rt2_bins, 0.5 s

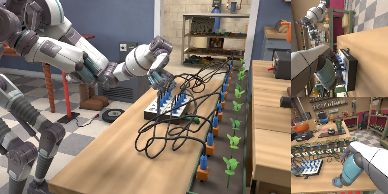R 702 -296 196, 17 62 -76, 97 -25 1, 50, tips 21 9 154, 21 106 155, 9 55 93. L 822 63 62, 72 -37 -59, 39 92 -11, 0, tips 24 -42 134, 28 -68 136, 9 -56 78. Base. Camera 1084 -856 409, -35 86 -37, 93 37 0

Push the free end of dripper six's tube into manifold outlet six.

0 128 128 128 128 128 128 148 128 128 128 128 128 128 128 128 128 128 128 126 127 129 126 255 129 120 123 129 136 122 128 128 128 128 128 128
